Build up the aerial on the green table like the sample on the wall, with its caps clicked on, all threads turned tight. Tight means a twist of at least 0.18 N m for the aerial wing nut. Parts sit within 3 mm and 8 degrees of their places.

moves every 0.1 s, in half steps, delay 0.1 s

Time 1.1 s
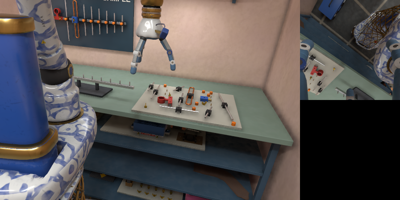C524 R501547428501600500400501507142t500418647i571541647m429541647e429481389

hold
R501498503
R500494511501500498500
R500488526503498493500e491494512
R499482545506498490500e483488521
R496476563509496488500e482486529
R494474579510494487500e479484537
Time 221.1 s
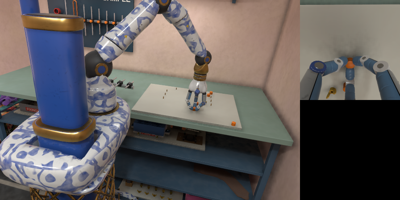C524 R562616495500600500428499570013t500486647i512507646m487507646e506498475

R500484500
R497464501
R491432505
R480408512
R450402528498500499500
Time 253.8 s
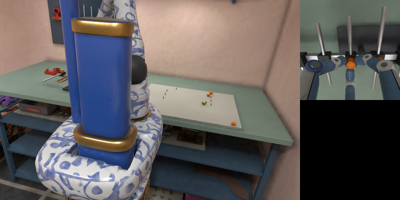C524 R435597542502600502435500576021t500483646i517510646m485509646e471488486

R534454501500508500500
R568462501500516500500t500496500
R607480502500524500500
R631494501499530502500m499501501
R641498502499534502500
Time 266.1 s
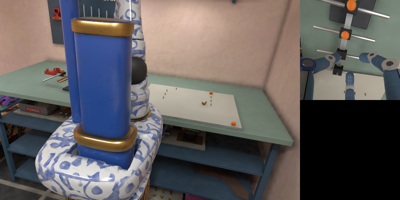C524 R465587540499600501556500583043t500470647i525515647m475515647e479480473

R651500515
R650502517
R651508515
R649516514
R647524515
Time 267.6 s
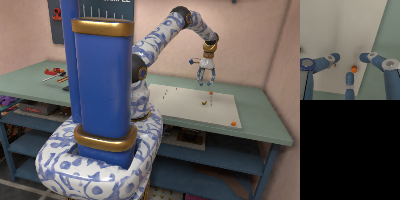C524 R586602552499600499556501583044t500470646i525515647m474515647e533517496

R548512508
R526506506
hold
hold
hold
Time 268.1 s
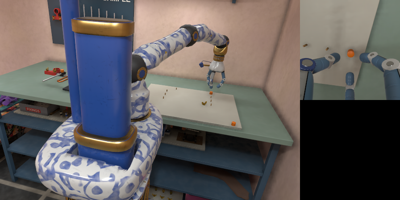C524 R599605553499600500556501583044t500470646i525515647m474515647e541531497

hold
hold
R498512499t500502500i497498500m503499500
R498526499t500504500i496497500m505497500
R500536500t500504500i495497500
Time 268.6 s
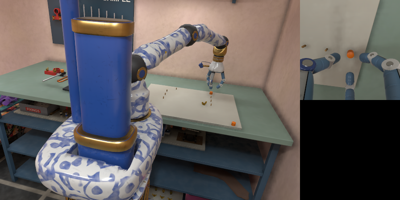C524 R598607553500600500556500583041t500471646i524514647m475514647e541531497

R500538500t500504500i495497500m505497500
R498534499t500504500m504498500
R498522499t500504500
R500510500t500502500i496498499m503498499
Rt500505498i492495496m508495496
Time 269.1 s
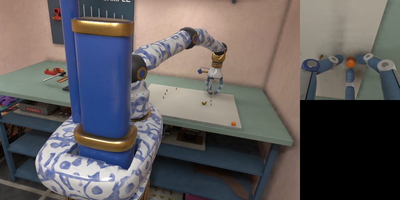C524 R598615553500600500556500583028t500477646i519511647m481511647e541534498

R500500500t500501500i498499499m502499499
Ri502501501m498501501
hold
Rt500504500i498499501m502499501
Rt500510500
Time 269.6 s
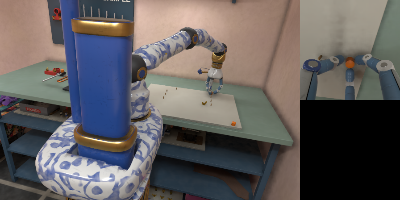C524 R598615553500600500556500583025t500479646i517510646m483510646e541535498

Ri496498500
Rt500504500i496498500m504498500
Ri499499500m501499500
Rt500504498i494496497m506496497
Rt500508496i489493494m511493494
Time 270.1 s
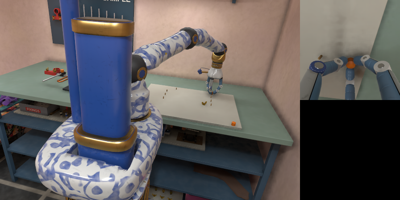C524 R598615553500600500556500583015t500486647i514508647m486508647e541535498

Rt500511495i486492492m513492492
R500500500t500510495
hold
Ri488493493
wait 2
R500484500
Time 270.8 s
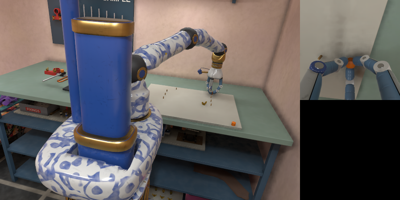C524 R598615553500600500556500583012t500487646i513507646m487507646e541535498

R498462499
R490430498
R475406497
R441400492
R406414486
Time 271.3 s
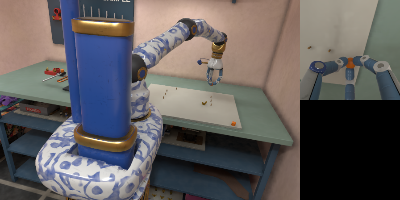C524 R594599552500600500556500583012t500487646i513507646m487507646e538525497

R377438483
R362462479
R355482479
R354494478497500501500
R355498479
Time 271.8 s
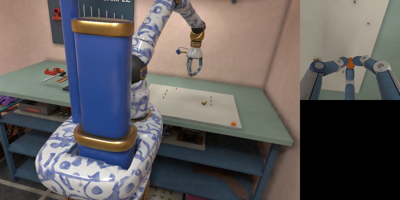C524 R559587548501600501556499583012t500487646i513507646m487507646e516495488

R355498479
R354500478
R354500478
R355500479
R355500479497500501500
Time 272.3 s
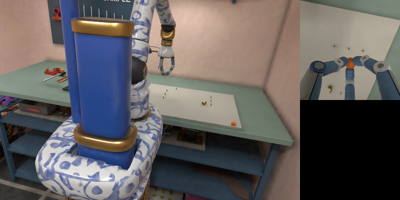C524 R520587542501600501556499583012t500487646i513507646m487507646e497483478

R355500479
R357500480
R361500481
R370500481
R394500484
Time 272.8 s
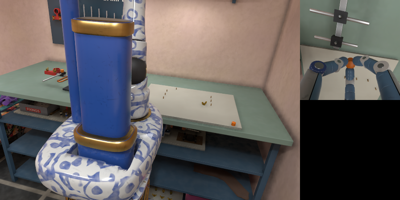C524 R481587537501600500556499583012t500487646i513507646m487507646e485478471

R418500489
R443500492
R464500494
R482500497500500500500
hold
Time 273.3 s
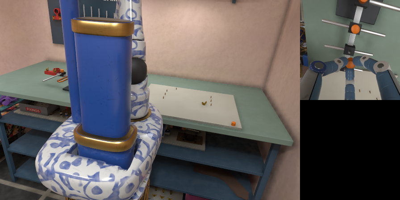C524 R463587534500600500556500583012t500487646i513507646m487507646e479478470

hold
hold
R500502500
R498506499
R496508499
R496510499
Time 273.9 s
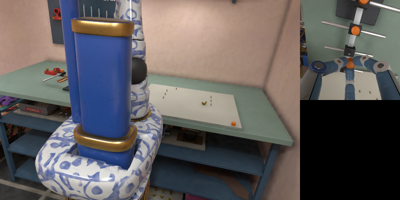C524 R463588534500600500556500583012t500487646i513507646m487507646e479478470

R498510499t500510495i488492493m511493494
R499510497
R499510497
R498512499
R498512499
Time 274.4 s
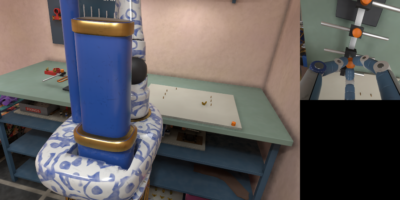C524 R462591534500600500556500583012t500487646i513507646m487507646e478479471

R500510500
R500510500
R500510500
R500510500
R500510500
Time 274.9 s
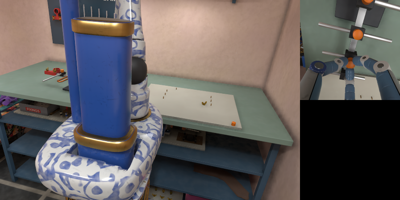C524 R462594534500600500556500583012t500487646i513507646m487507646e478480473

R500508500
hold
hold
hold
Rt500515492i482489488m518490489
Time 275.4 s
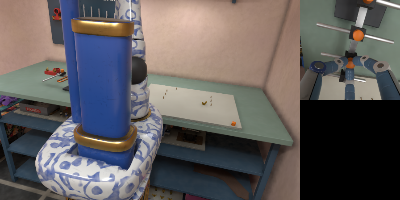C524 R462596534500600500556500583012t500487646i513507646m487507646e478480474

R500502500t500522487i474485481m525486482
R500504500t500522486i474484480m526485481
R500506500
R500508500
R502510501
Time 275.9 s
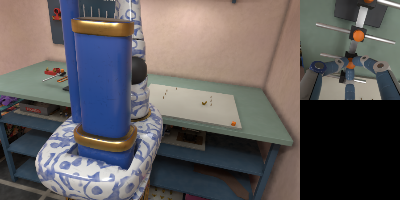C524 R462597533500600500556500583011t500488645i512507646m488507646e477480475

R502512501
hold
hold
R500502500t500517490i479488485m521489486
R500498500t500507497i491495496m508495496
R500498500t500499500i500500501m500499500
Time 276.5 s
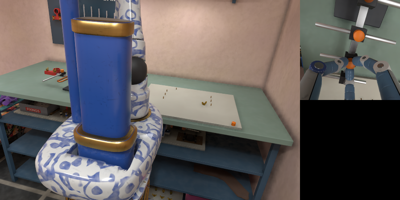C524 R462597533500600500556499583011t500488645i512507645m488507645e477481475

Rt500499500i501500500m499500500
Rt500499499i501501499m499500499
Rt500499499i501501499m499501499
Rt500495500i504502500m496502500
R500492500t500494500i504502500m496503500
R500476500t500489501i508505501m491505501
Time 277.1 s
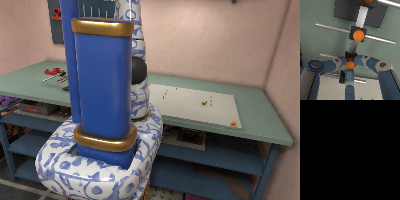C524 R462597533500600500556500583020t500482646i516509646m484509645e477481475

R511462500t500489501i509506501m491505501
R534456496m493504501
R567462494
R605480490
R631494485m499501500
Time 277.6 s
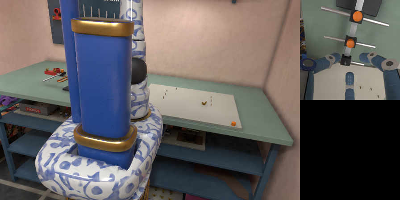C524 R473587532500600501556499583043t500470647i526515647m475514647e481477468

R641500485
R644502478500500500500
R642506468
R638508456
R634514446
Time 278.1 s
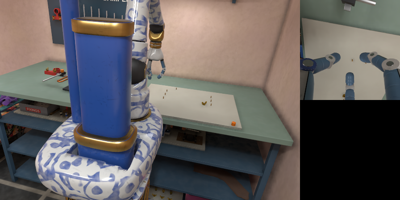C524 R511588526499600501556500583044t500470647i526515647m474515647e490476464

R629518435
R625518429
R625520425
R622522421
R619524418
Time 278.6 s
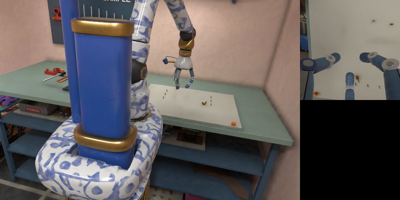C524 R547593507500600500556500583044t500470647i526515647m474515647e501477464

R614524414
R615524412500502500500
R614526410
R610528408
R605528410
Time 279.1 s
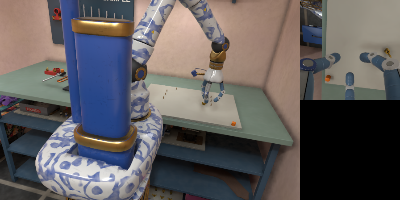C524 R575599485499600500556500583044t500470647i526515647m474515647e518483464

R593524419
R577520432
R556514451
R538510470
R522506483
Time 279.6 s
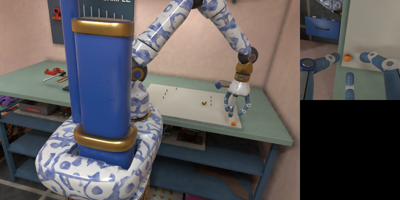C524 R599605464499600500556501583044t500470647i526515647m474515647e535492460

hold
R502500501501500498500
R499500502
hold
R500506500t500505500i495497500m504498500
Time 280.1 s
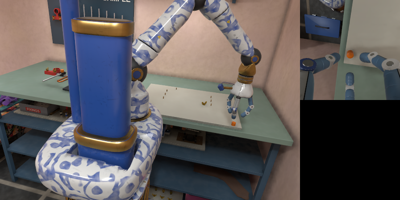C524 R600605462500600500556500583044t500470647i526515647m474515647e537493459

R502518501
R503530499t500505500i495497500m504498500
R503538499t500505500i495497500m504498500
R500538500m504498500
R500530500t500503499i496497498m504498499
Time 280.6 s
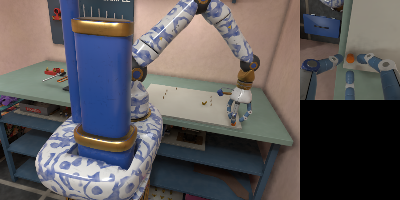C524 R601613462500600500556500583031t500477647i520511647m479512647e540496460

R500518500t500501500i499500500m501499500
R500506500m501499500
hold
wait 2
Rt500505500i495497500m504498500
Rm509495500
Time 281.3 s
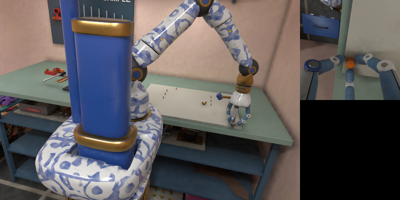C524 R601616462500600500556500583026t500479647i518511647m481510646e542498460

Rt500505500i495497499m506497500
Rt500505500i495496499m505497500
Rt500501499i498499499m501499499
Rt500505498i493496497m507496497
Rt500508496i489494494m511494494
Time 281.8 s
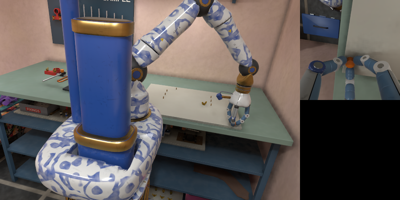C524 R601616462500600500556500583015t500484647i514508647m487507647e542498460

hold
hold
hold
R500482500m509495495
R499460502
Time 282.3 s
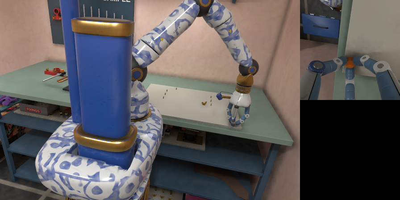C524 R601615462500600500556500583013t500485647i513508647m488507646e542498460

R490426509
R479400520
R450400545
R421416570t500509496i488494494m511493494
R401442587t500510495i487493493m512493493
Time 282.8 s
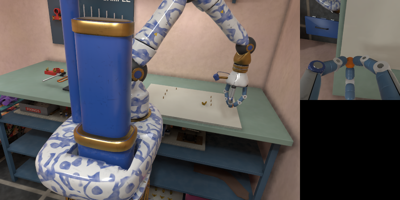C524 R593593470501600500556499583013t500485647i513508647m488507646e529487459

R391468596499498502500i486492492m513492492
R385486600
R383496600
R381500599499500502500
R377500593
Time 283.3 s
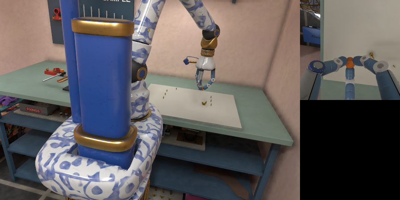C524 R563587496501600500556499583012t500485646i513507647m489507646e508478460

R373500585499500502500
R368500579
R362502570
R359502562
R356500553
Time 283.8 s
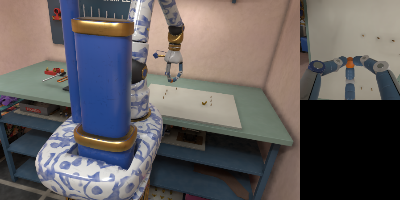C524 R528587518501600500556500583012t500485646i513507647m489507646e496476461

R355500546
R357500536
R362500527499500502500
R380500519
R403502511
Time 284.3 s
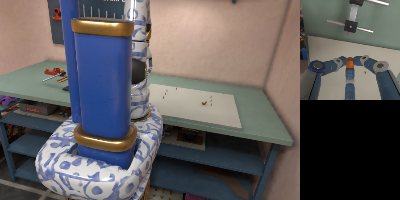C524 R490587528501600500556500583012t500485646i513507647m489507646e487476463

R433502506
R460500503
R482500502t500508496i488495494m510493495
R494500500t500507497i490496495m508494496
hold
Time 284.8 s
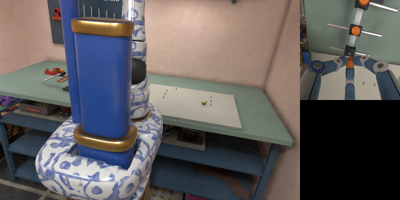C524 R477587529500600500556500583013t500485646i513508647m488507646e484476465

hold
hold
R500504500
R500508500
R500510500
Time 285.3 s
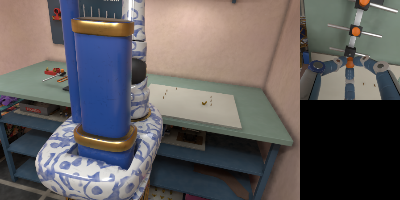C524 R476588529500600500556500583013t500485646i512508647m488506647e484476465

R500512500
R500512500
R499510497
R499510497
R500510500
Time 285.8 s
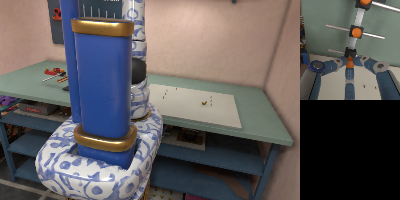C524 R476591529500600500556500583013t500485646i512508647m488506647e484477467

R502512501i491494495m510495495
R500512500
R500510500
R500510500
R500510500
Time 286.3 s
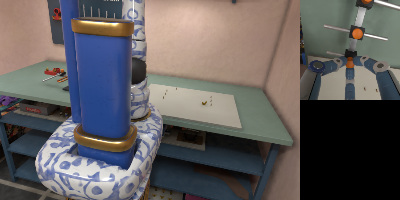C524 R476594529500600500556500583013t500485646i513507647m488507647e484478469

R500506500
hold
hold
R500502500t500510495i487493493m512492493
Rt500515492i481490488m519489488
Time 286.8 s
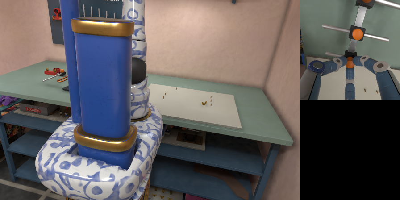C524 R476596529500600500556500583013t500485646i513507647m488507647e484478470

R500504500t500516491i480489487m520488486
R500506500i480489487
R500508500m519488487
R500510500
R500510500t500517491i478488486m521487486
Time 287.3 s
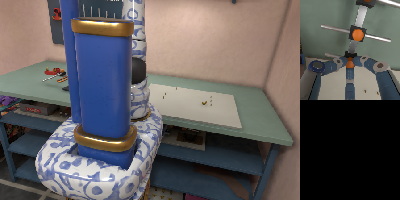C524 R476597529500600500556500583012t500486646i512507646m489506646e484478471

R500510500t500519489i475487483m524486483
R500508500t500521488i473486481m526485480
Rt500521487i473485480
hold
R500506500t500514493i482490489m518489489
R500500500t500503499i495497498m505497498
R500496500t500499500i501500500m499500500
Rt500499500i501501500m499501500
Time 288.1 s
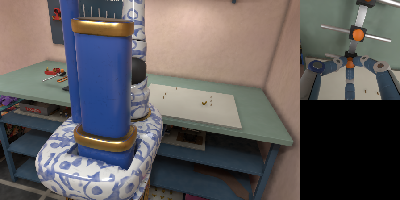C524 R476597529500600500556500583013t500485646i513507646m488507646e484479471

Rt500498499i501501499m499501499
Ri501501499m499501499
Rt500493500i505503500m493504500
Ri506503501
hold
R500496500
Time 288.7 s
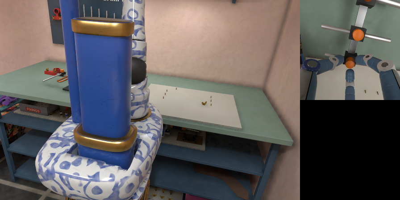C524 R476597529500600500556500583028t500477646i519511646m481511646e484478471

R500482500
R504468501500498500500
R523458507500496500500
R549458513500494500500m499500500
R578474516500490500500
